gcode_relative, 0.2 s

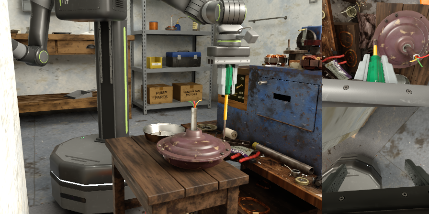R 424 -234 624, 0 0 -100, 0 -100 0, 110. L 401 687 656, 1 0 -100, 66 -75 0, 20. Camera 1217 816 778, -91 -36 -21, -37 93 0

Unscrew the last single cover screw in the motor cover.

T2 G91 G1 X0.8 Y-0.3 Z-5.6 A0.4 B0.3 C1.9 S0.0
